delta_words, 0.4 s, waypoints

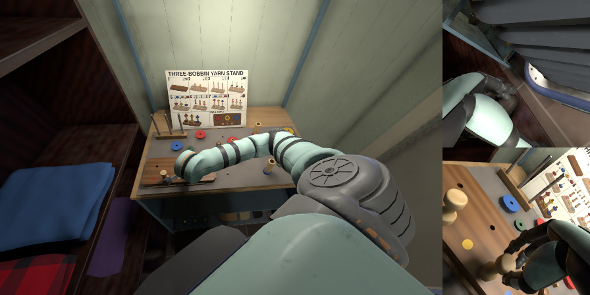R -104 525 308, 0 100 1, -25 -1 97, 13, tips 7 26 104, 22 54 106, 3 49 104. L -213 969 -208, 4 96 -28, 13 -28 -95, 81, tips 13 10 103, 18 -89 104, 3 -90 105. Base. Head -36 48. Camera 1436, 3 77 63, 100 -3 0

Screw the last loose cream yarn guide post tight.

R left 3 near 1 ccw 7 open 7t499496499i502503499m499508501 L right 0 tipaway 0t500500500 B500500500
